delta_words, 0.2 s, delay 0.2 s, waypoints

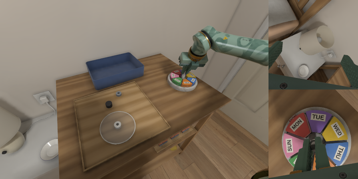R 272 349 517, 3 93 36, 100 0 -8, 9. L -527 57 -40, -55 66 51, 30 -42 86, 110. Base. Head -25 43. Camera 1223, 0 68 73, 100 0 0

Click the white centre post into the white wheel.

R down 7 tipaway 0 close 9 L right 0 B500500500
